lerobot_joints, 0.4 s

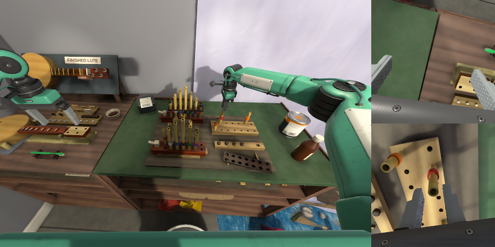R joints 96 29 -103 66 -81 82 -52, 744 -233 1065, 0 0 -100, 100 -5 0, 27. L joints 102 79 -85 110 98 -105 32, 481 467 1200, 0 0 -100, 0 100 0, 110. Torso joints 727. Base. Camera 138 1 1521, 72 0 -70, -1 -100 0
{"right_j1.pos": 96.1, "right_j2.pos": 29.3, "right_j3.pos": -103.5, "right_j4.pos": 65.7, "right_j5.pos": -81.0, "right_j6.pos": 82.5, "right_j7.pos": -52.0, "right_grip.pos": 24, "left_j1.pos": 102.2, "left_j2.pos": 78.9, "left_j3.pos": -84.5, "left_j4.pos": 109.8, "left_j5.pos": 98.3, "left_j6.pos": -105.4, "left_j7.pos": 32.1, "left_grip.pos": 100, "t1.pos": 726.9, "forward.pos": 0.0, "left.pos": 0.0, "turn_left.pos": 0.0}

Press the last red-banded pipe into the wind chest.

{"right_j1.pos": 95.3, "right_j2.pos": 29.0, "right_j3.pos": -105.4, "right_j4.pos": 65.6, "right_j5.pos": -80.7, "right_j6.pos": 80.0, "right_j7.pos": -51.9, "right_grip.pos": 24, "left_j1.pos": 102.2, "left_j2.pos": 78.9, "left_j3.pos": -84.5, "left_j4.pos": 109.8, "left_j5.pos": 98.3, "left_j6.pos": -105.5, "left_j7.pos": 32.1, "left_grip.pos": 100, "t1.pos": 726.7, "forward.pos": 0.0, "left.pos": 0.0, "turn_left.pos": 0.0}
